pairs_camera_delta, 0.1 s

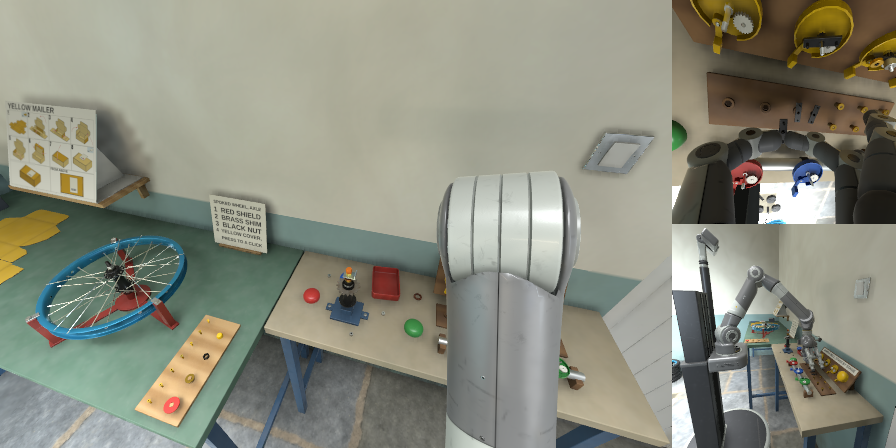R 408 262 751, 16 78 60, 97 -3 -22, 2, tips 0 -15 158, 30 108 169, 0 11 160, -30 108 169. Base. Camera 734, 0 -78 -62

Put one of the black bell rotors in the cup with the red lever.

position x=-14 y=-12 z=-25 rotation rx=+0.0 ry=+13.7 rz=+12.2 grip=-2 thumb thumb_x=+0 thumb_y=+2 thumb_z=-1 index index_x=+0 index_y=-5 index_z=+3 middle middle_x=+0 middle_y=-4 middle_z=-2 ring ring_x=+0 ring_y=-6 ring_z=+3 | base forward=+0 left=+0 turn_left=+0.0
